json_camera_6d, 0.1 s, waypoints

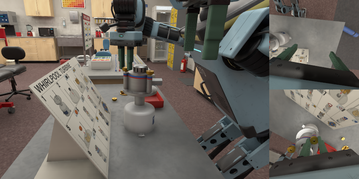R -32 -85 629, -1 95 32, -80 -20 57, 25. L 114 -76 312, -1 95 32, -4 32 -95, 110. Base. Camera 375, 1 -95 -32
{"right": {"position": [-0.032, -0.085, 0.629], "rotation": [-0.601, 0.249, -0.760, -0.799, -0.200, 0.567], "gripper": 0.025}, "left": {"position": [0.114, -0.076, 0.312], "rotation": [0.999, 0.026, -0.030, -0.037, 0.324, -0.945], "gripper": 0.110}, "base": [0.000, 0.000, 0.000]}

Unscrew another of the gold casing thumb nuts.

{"right": {"position": [-0.032, -0.099, 0.624], "rotation": [-0.942, 0.098, -0.321, -0.335, -0.299, 0.893], "gripper": 0.034}, "left": {"position": [0.115, -0.076, 0.312], "rotation": [0.999, 0.027, -0.030, -0.037, 0.323, -0.946], "gripper": 0.110}, "base": [0.000, 0.000, 0.000]}
